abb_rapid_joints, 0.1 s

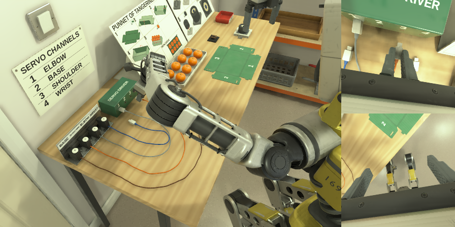R joints 146 1 -133 50 -25 105 -146, 457 -67 279, 0 0 -100, 0 -100 0, 110. L joints -45 137 34 84 101 -62 65, 559 387 44, 33 24 -91, 59 -81 0, 13. Torso joints 221. Base. Camera -168 590 711, 63 -29 -72, -45 -89 -4
T_ROB_R: MoveAbsJ [146.5,1.1,-133.3,49.6,-25.3,105.1,-146.0], vmax, fine, tool0;
T_ROB_R: g_MoveTo 110.0;
T_ROB_L: MoveAbsJ [-45.2,136.7,33.8,84.5,101.2,-62.2,65.2], vmax, fine, tool0;
T_ROB_L: g_MoveTo 12.8;
Set_torso [221.3];
Set_base [0.0,0.0,0.0];

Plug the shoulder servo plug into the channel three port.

T_ROB_L: MoveAbsJ [-46.3,137.1,33.8,82.4,101.2,-61.8,64.2], vmax, fine, tool0;
T_ROB_L: g_MoveTo 0.0;
Set_base [-0.1,0.0,0.0];
